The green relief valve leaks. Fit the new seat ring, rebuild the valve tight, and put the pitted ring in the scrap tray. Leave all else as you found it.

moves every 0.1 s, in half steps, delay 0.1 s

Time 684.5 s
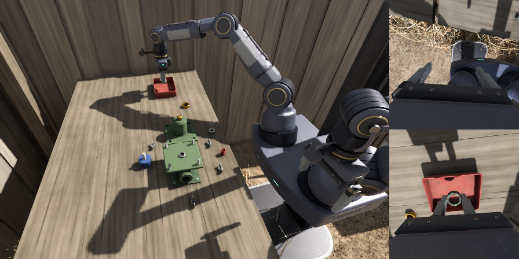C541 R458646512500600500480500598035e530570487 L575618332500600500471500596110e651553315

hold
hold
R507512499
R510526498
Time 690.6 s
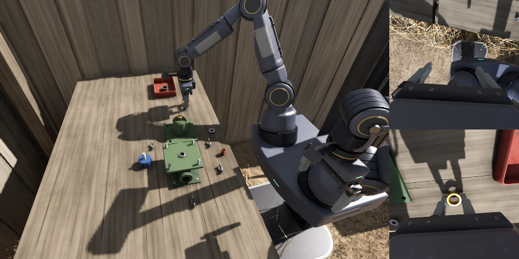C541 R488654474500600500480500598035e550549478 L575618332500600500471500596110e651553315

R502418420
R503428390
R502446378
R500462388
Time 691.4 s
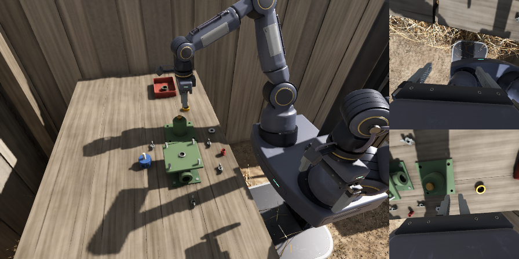C541 R488634443500600500480500598020e554545471 L575618332500600500471500596110e651553315

R501508521500500500528
R503518544
R503530566
R503538580
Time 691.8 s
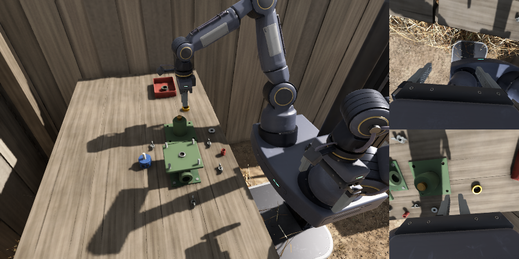C541 R488636449500600500480500598020e555545472 L575618332500600500471500596110e651553315

R503542580
R503542571
R503540553
R501536534
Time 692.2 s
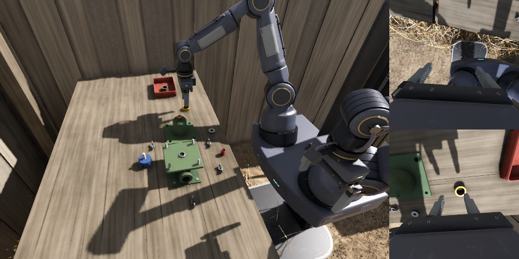C541 R488646465500600500480500598048e555546474 L575618332500600500471500596110e651553315

R500528518
R501518507
R502506501
R503500499
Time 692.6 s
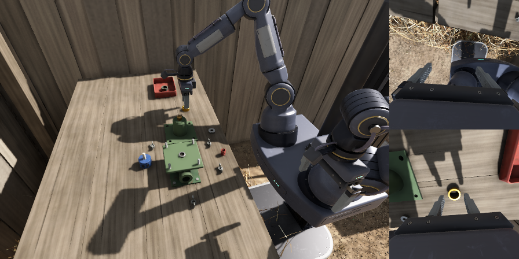C541 R488651468500600500480500598048e552548476 L575618332500600500471500596110e651553315

hold
R501498498
R501502498
R500518500
R502532501499500502500
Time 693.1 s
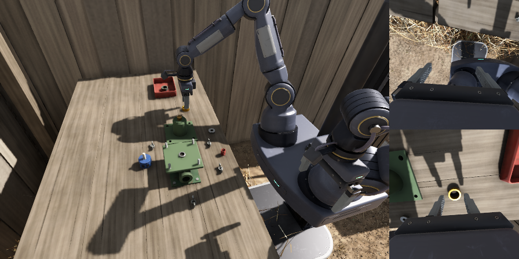C541 R488652468500600500480500598048e552548476 L575618332500600500471500596110e651553315

R502530501
R502518501
R502508501
hold
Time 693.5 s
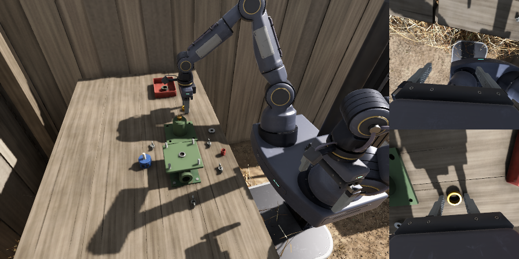C541 R488658468499600500480500598048e549549476 L575618332500600500471500596110e651553315

hold
R500498500500500500472
hold
hold
hold
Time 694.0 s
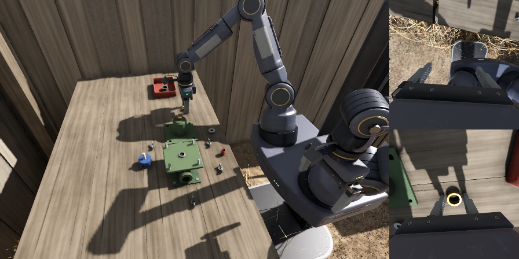C541 R488658468500600500480500598037e549550476 L575618332500600500471500596110e651553315

hold
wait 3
R503488499
R504472497
R501442485
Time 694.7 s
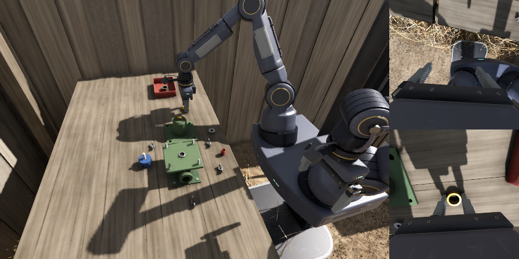C541 R488657468500600500480500598035e549549476 L575618332500600500471500596110e651553315

R501418467
R502414434
R501424404
R501442386
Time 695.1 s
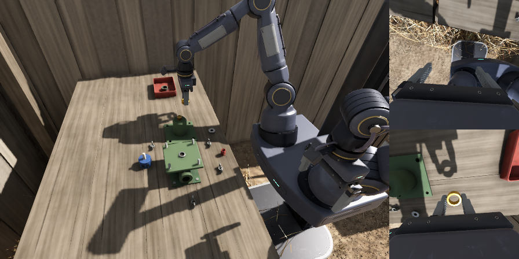C541 R488640457499600500480500598035e556545473 L575618332500600500471500596110e651553315

R501456377
R500468370
R501480373
R502488371
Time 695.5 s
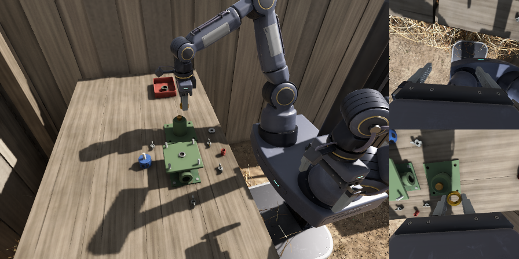C541 R488631434500600500480500598035e553545469 L575618332500600500471500596110e651553315

R502492367
R499500372e440520446
R500508375e441524439
R502514389e449524437
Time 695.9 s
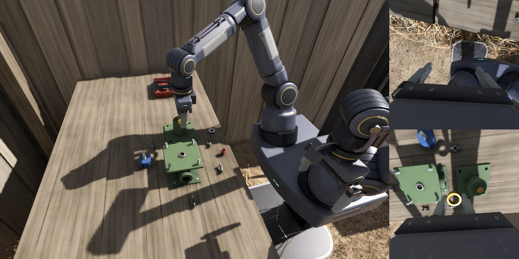C541 R488630405500600500480500598035e541548458 L575618332500600500471500596110e651553315

R503520403
R503528432
R502532456
R501526480
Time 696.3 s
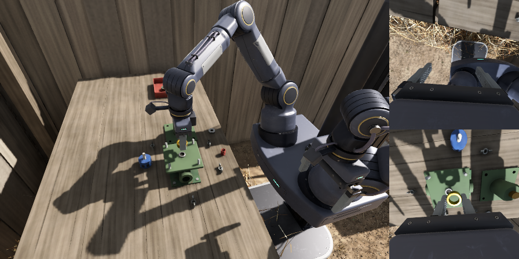C541 R488635384500600500480500598035e531553445 L575618332500600500471500596110e651553315

R500516496500500500500
R502506501
R502502501
hold
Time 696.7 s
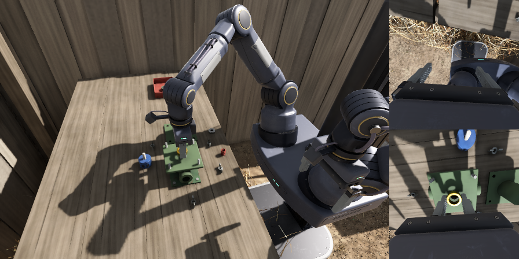C541 R488639381500600500480500598035e529555443 L575618332500600500471500596110e651553315

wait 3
R501498503
hold
R501498503
hold
hold
R501502503
R501506503
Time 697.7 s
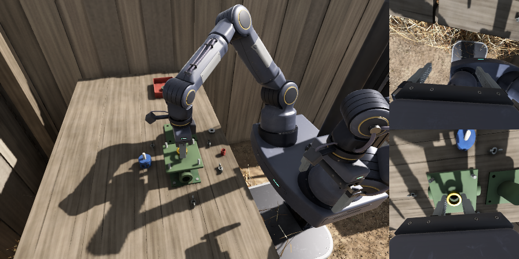C541 R488639382500600500480500598035e529555443 L575618332500600500471500596110e651553315

R501508503
R502508501
R502508501
R502506501
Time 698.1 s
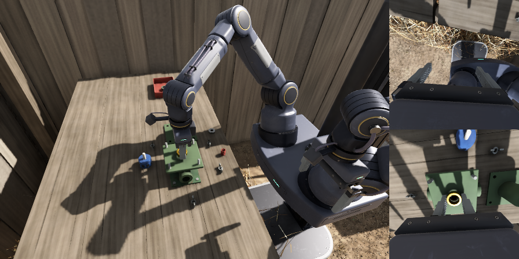C541 R488641382500600500480500598035e529555443 L575618332500600500471500596110e651553315

R501504503
hold
hold
hold
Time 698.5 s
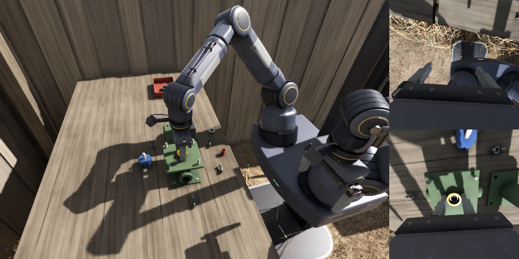C541 R488642382500600500480500598035e529555442 L575618332500600500471500596110e651553315

R502500501500500500513
hold
hold
hold
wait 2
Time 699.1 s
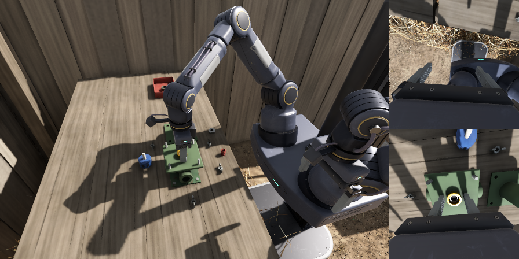C541 R488642382500600500480500598048e529555442 L575618332500600500471500596110e651553315

R502484501
R502462501
R480454504500500500474
R443458507
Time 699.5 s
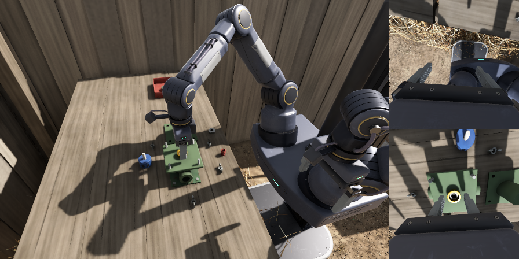C541 R488637382500600500480500598048e530554443 L575618332500600500471500596110e651553315

R412474510
R401492511
R403506512
R415514509
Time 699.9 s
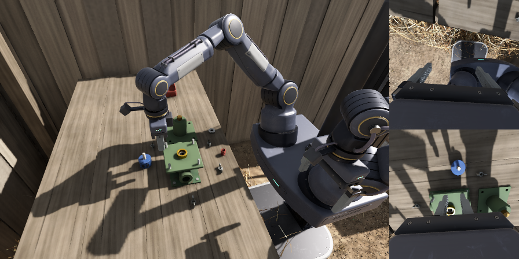C541 R468633384501600500480500598023e523560439 L575618332500600500471500596110e651553315

R434520507
R453528505
R471526504
R487520503
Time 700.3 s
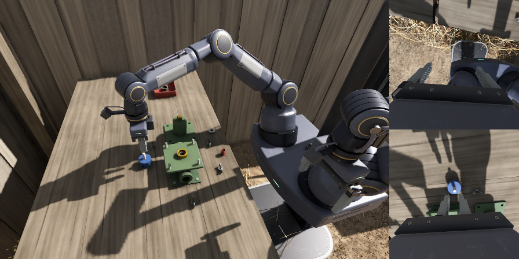C541 R455638385501600500480500598022e516570434 L575618332500600500471500596110e651553315

R499510502
R502504501
hold
hold
R506524501
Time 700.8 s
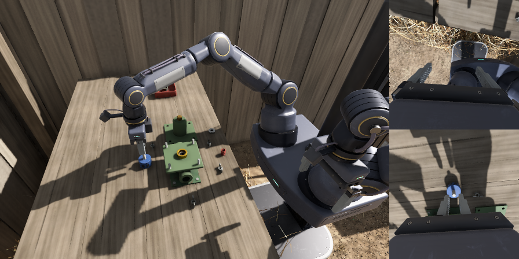C541 R454641385500600500480500598022e515572433 L575618332500600500471500596110e651553315

R507546499
R504542500
R502522501e492512507
R503508504e494508508
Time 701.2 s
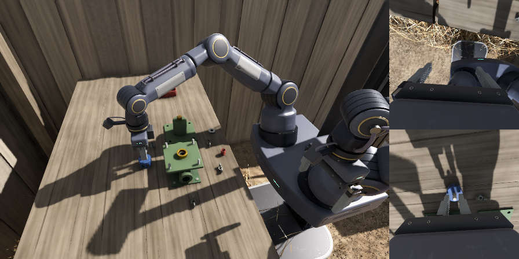C541 R455648385500600500480500598022e514573434 L575618332500600500471500596110e651553315

Re498502504
hold
R500498500500500500478
hold
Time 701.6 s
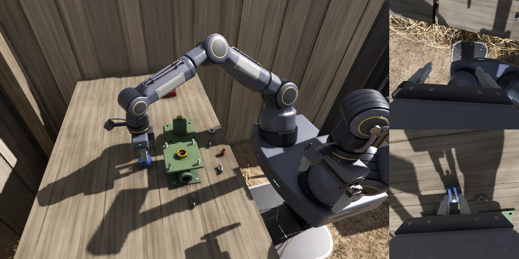C541 R455649385500600500480500598022e513574435 L575618332500600500471500596110e651553315

hold
hold
hold
hold
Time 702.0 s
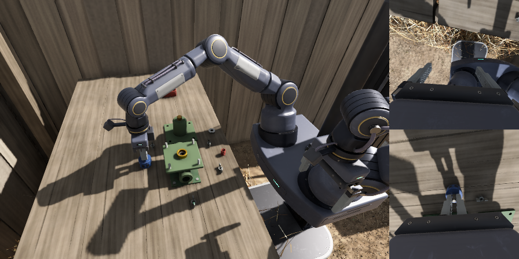C541 R455649385500600500480500598009e513574435 L575618332500600500471500596110e651553315

hold
hold
R502478501
R506452501
R523420498
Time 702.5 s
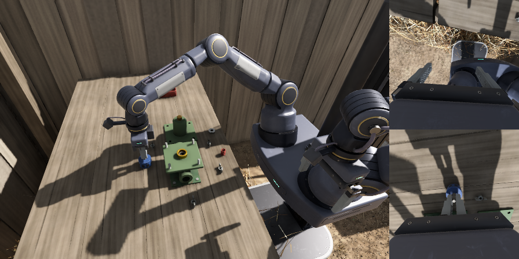C541 R455646385500600500480500598008e513574435 L575618332500600500471500596110e651553315

R544398497
R577398494
R601418490
R609442492
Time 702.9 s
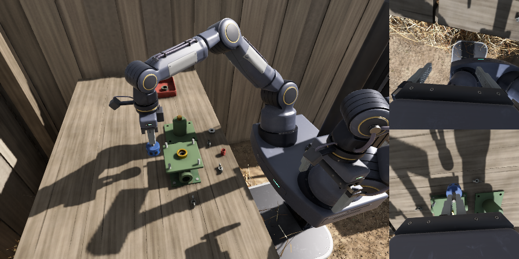C541 R470624383499600500480500598008e525559439 L575618332500600500471500596110e651553315

R600472492
R577502494
R554522495
R528526498
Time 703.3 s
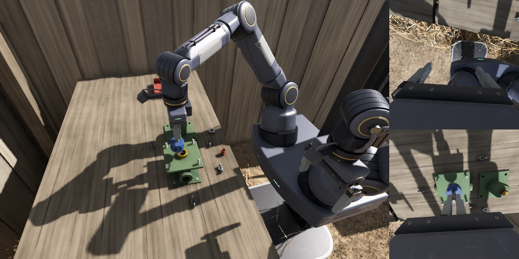C541 R486622382500600501480499598008e533552443 L575618332500600500471500596110e651553315

R509518500
hold
hold
hold
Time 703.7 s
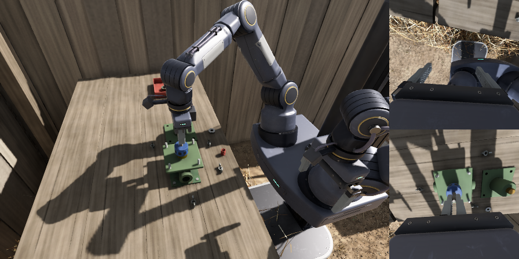C541 R488626381500600500480500598008e533552443 L575618332500600500471500596110e651553315

R501500503
R503504504
R505508503
R504508502
R502508501
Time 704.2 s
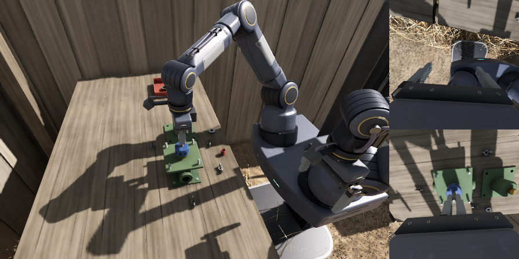C541 R489627382500600500480500598008e533552444 L575618332500600500471500596110e651553315

R502510501
R502510501
R501508503
R501508503
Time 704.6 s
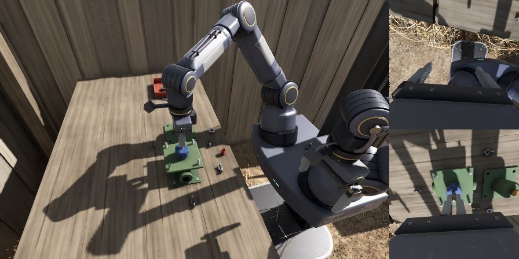C541 R488629382500600500480500598008e533552443 L575618332500600500471500596110e651553315

R502510501
R502510501
hold
hold
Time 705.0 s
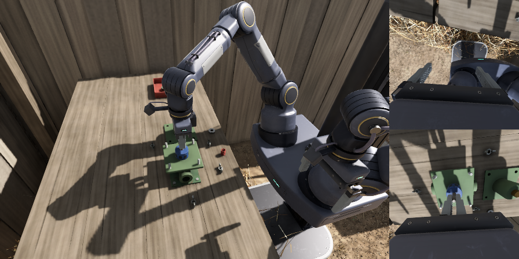C541 R488632382500600500480500598008e532552443 L575618332500600500471500596110e651553315

R502500501
hold
R502500501499500502514
hold
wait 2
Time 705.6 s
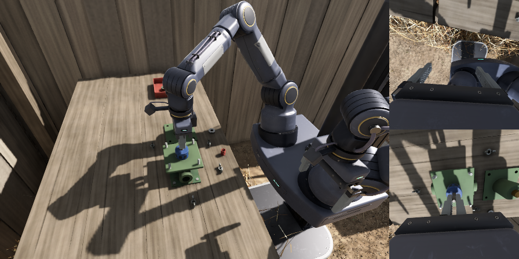C541 R488632382499600500480500598014e532552443 L575618332500600500471500596110e651553315

R502496501
R502476501e499500506
R505456503500500500508
R529448514
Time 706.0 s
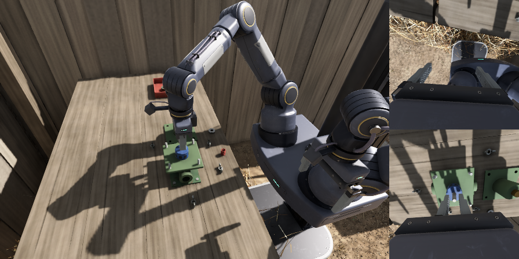C541 R489630382499600500480500598022e532552444 L575618332500600500471500596110e651553315

R559454525
R583490535
R598532540
R598560540
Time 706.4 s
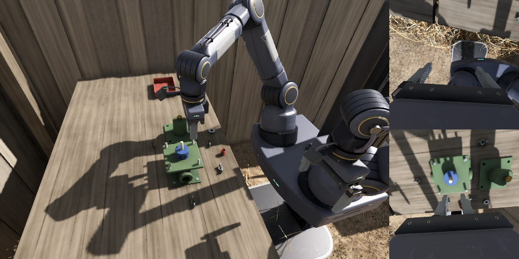C541 R500623386499600500480500598030e541547451 L575618332500600500471500596110e651553315

R590570536
R576570531
R561562526
R546556520
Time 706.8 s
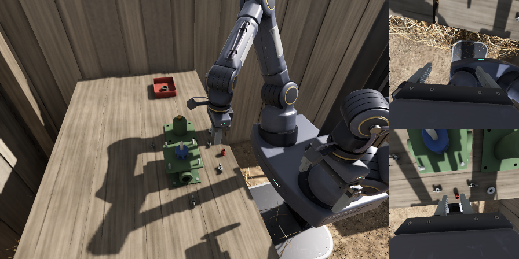C541 R519637394499600500480500598030e550543457 L575618332500600500471500596110e651553315

R531546513
R517532506
R505520503
R499510502
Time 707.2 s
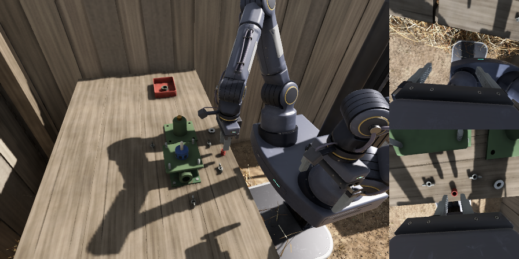C541 R526647397499600500480500598030e549543456 L575618332500600500471500596110e651553315

hold
hold
hold
R502524501
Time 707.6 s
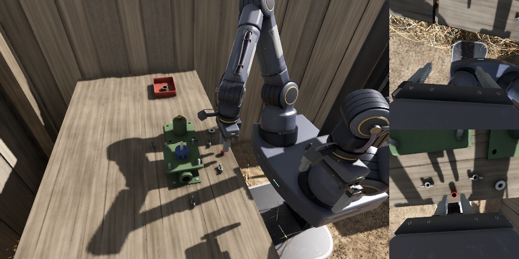C541 R526649397500600500480500598030e548544456 L575618332500600500471500596110e651553315

R501546503
R501542503
R502524501
R502510501
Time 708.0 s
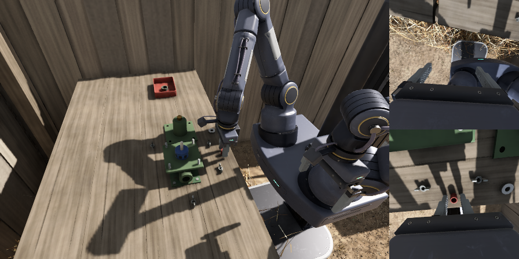C541 R526656397500600500480500598030e544545453 L575618332500600500471500596110e651553315

hold
hold
R500498500498500499477
hold
